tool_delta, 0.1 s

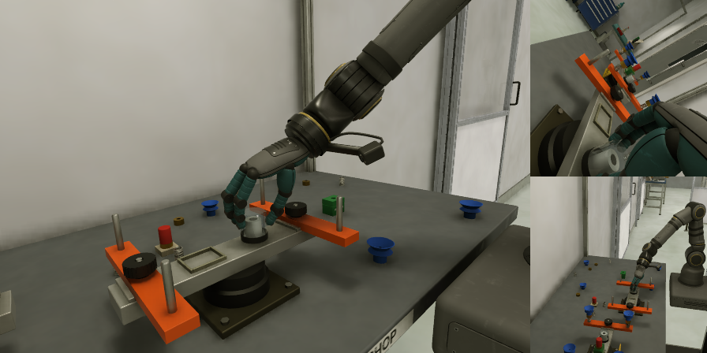R -22 148 380, -30 95 7, -85 -23 -46, 34, tips 11 15 104, 18 60 106, 4 62 106. Base. Camera 247, -1 23 97, 100 6 0

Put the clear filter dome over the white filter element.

R500501499509509496509t500494500i500507499m500506499 B500500500
